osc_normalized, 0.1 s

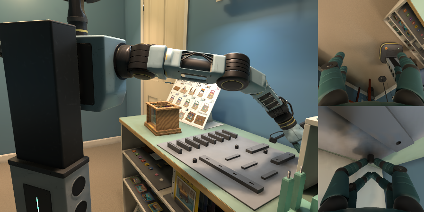R 334 -809 864, -2 -61 -79, 100 -1 -1, 11, tips 19 -14 130, 19 13 130, -19 7 131, -19 -4 131. L 385 420 1133, 0 0 -100, 0 -100 0, 112, tips 19 66 131, 19 -66 131, -19 -66 131, -19 66 131. Base. Camera -537 -507 1203, 92 33 -21, 34 -94 2

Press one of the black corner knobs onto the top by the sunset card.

[0.044, 0.131, 0.045, 0.016, 0.004, 0.050, 1.00, 0.000, 0.000, 0.000, 0.000, 0.000, 0.000, 0.000, 0.000, 0.000, 0.000, 0.000, 0.000, 0.000, 0.000, 0.000, 0.000, 0.000, 0.000, -1.00, 0.000, 0.000, 0.000, 0.000, 0.000, 0.000, 0.000, 0.000, 0.000, 0.000, 0.000, 0.000, 0.000, 0.000, 0.000]
